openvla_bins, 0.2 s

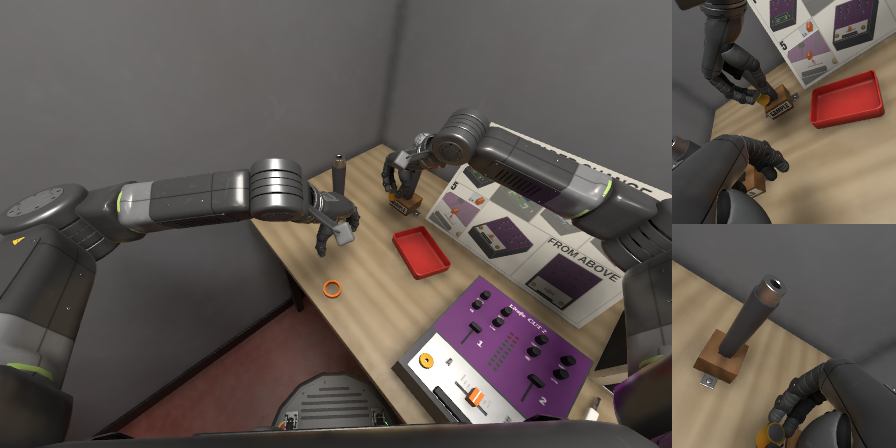R 147 -87 611, 0 64 77, -46 -68 57, 13, tips 15 30 124, 24 60 125, 6 56 125, -10 43 56, -22 42 51. L 2 29 514, 0 65 76, -66 58 -49, 79, tips 15 0 124, 24 -94 126, 6 -94 125, -10 -40 66, -21 -39 60. Base. Head -2 49. Camera 564, 0 -64 -76

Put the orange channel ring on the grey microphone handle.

128 128 128 128 128 128 0 128 128 128 128 128 128 128 128 128 128 128 128 128 128 128 125 153 137 128 146 151 209 128 128 128 128 128 128 128 128 128 128 128 128 128 128 128 128 128 128 128 128
